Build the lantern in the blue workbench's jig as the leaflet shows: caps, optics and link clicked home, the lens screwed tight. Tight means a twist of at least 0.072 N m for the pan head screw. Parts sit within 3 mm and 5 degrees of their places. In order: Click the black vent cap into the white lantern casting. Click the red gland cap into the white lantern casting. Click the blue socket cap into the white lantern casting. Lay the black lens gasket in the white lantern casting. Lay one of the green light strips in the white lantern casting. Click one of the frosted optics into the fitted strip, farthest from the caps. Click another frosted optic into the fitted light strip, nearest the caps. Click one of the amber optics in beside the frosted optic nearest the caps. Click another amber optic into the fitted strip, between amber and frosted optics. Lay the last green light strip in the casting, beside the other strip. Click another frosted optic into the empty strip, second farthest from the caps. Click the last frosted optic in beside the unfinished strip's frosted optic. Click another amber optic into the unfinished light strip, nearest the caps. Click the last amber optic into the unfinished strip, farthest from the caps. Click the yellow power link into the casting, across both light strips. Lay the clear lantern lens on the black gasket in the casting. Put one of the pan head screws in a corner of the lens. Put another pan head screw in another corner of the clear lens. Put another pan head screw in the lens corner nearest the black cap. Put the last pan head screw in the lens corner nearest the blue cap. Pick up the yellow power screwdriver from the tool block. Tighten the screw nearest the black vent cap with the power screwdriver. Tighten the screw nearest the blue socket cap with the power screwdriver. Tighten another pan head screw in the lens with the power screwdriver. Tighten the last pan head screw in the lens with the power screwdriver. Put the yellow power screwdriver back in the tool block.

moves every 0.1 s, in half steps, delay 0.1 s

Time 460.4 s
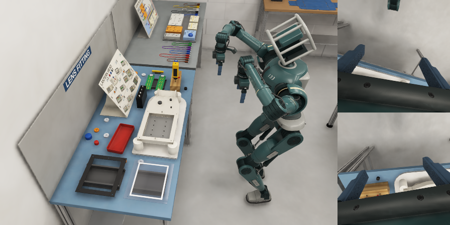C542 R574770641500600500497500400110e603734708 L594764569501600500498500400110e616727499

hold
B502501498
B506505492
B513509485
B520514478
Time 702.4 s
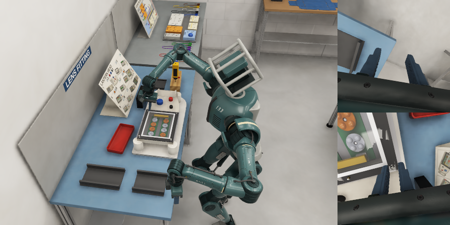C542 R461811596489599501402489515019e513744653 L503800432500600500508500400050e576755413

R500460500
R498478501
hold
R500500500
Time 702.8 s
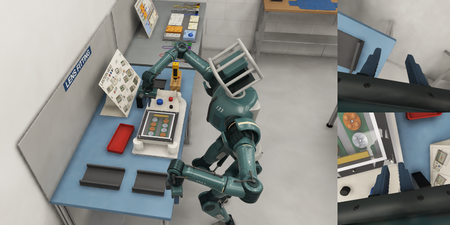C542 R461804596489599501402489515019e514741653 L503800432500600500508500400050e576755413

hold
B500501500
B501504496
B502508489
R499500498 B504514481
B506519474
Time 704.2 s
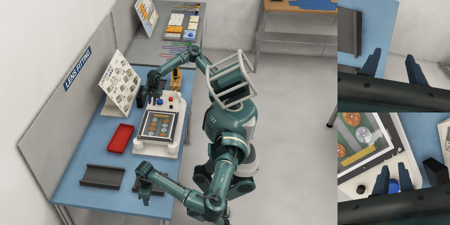C542 R469804599490599504409489540019e535741641 L468800430500600500483500402050e534755394

B510529460
B508525466
B506521472
B505516478
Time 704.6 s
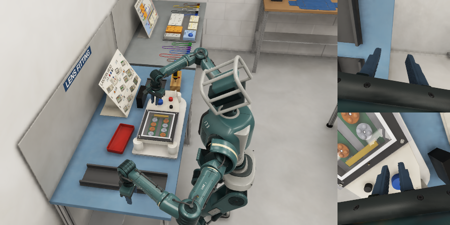C542 R473804600490599505414489551019e544741634 L451800433500600500471500404050e512755388

B504511485
B502505493
hold
hold
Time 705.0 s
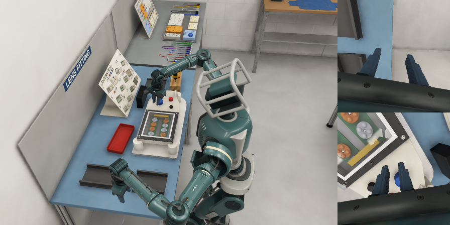C542 R475804601491599506417489555019e547741631 L445800434500600500466500406050e503755387

hold
hold
R500484500
R502468506500500500540
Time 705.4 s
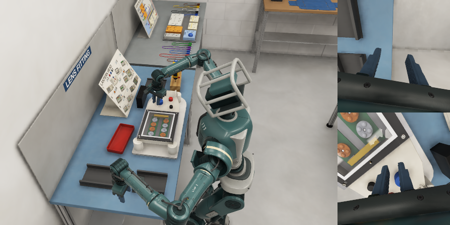C542 R475804601491599506417489555019e547741631 L445800434500600500466500406050e504755387

R511460530500496500540
R524458559499490498540
R531460578499486496537
R533464584499484496500
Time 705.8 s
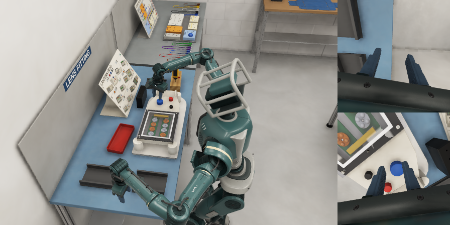C542 R477796608491599505415490552038e552740633 L445800434500600500466500406050e504755387

R532466586499484496500
R532468588499484496500e538504510
R535468589501482496500
R534470588501482496500
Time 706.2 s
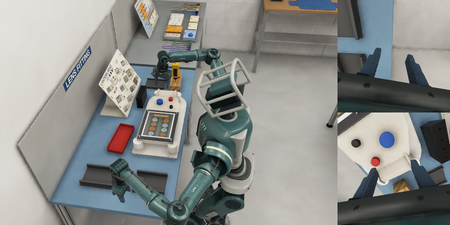C542 R485788627493600502409492541066e562743636 L445800434500600500466500406050e504755387

R534472588501484496500
R534472588501484496500
R535472589501482496500
R535474589499482496500
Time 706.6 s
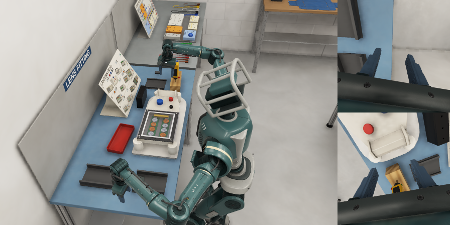C542 R492782647496600501404495528066e567744637 L445800434500600500466500406050e504755387

R533476590501484496500e494488496
R533478590501484496500
R531480585501484496500
R528488577501486497500
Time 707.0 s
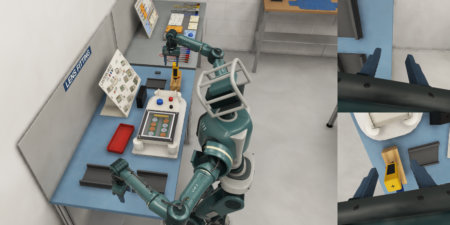C542 R500776667498600499401498515066e566742636 L445800434500600500466500406050e504755387

R520506554
R510522528
R502520512
R499506504502500499500
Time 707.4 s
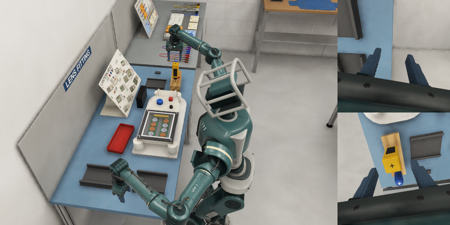C542 R505777679499600499400499509066e563743636 L445800434500600500466500406050e504755387

R500500500
hold
hold
hold
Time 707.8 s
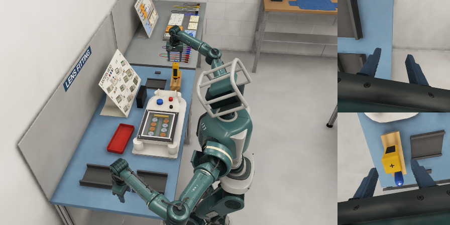C542 R505777679499600500400499509066e563743636 L445800434500600500466500406050e504755387

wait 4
R503520501
R503542503
R503560503
R501570502
